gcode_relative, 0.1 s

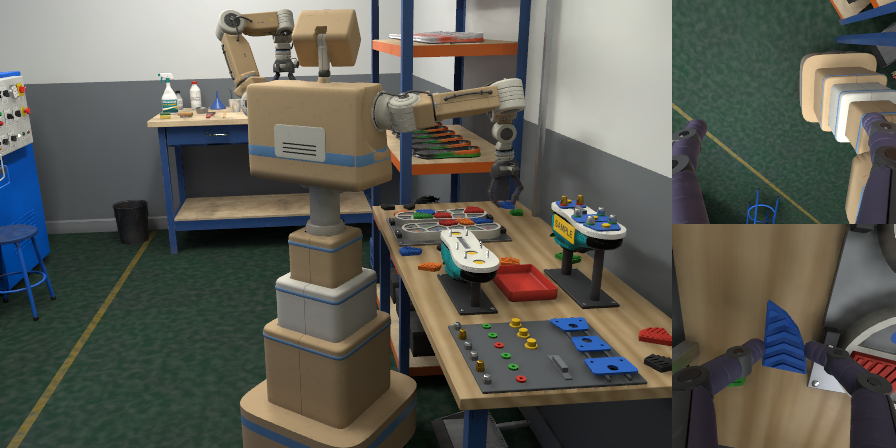R 385 -466 71, 6 -6 -100, -69 72 -8, 31, tips 0 -23 146, 0 24 146. L 286 372 385, 0 0 -100, 0 -100 0, 126, tips 0 75 146, 0 -74 147. Base. Camera -1619 -1163 649, 79 54 -30, 56 -83 -2

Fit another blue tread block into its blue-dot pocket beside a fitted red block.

T1 G91 G1 X-7.9 Y7.7 Z0.2 A-0.3 B-0.7 C9.5 S16.3
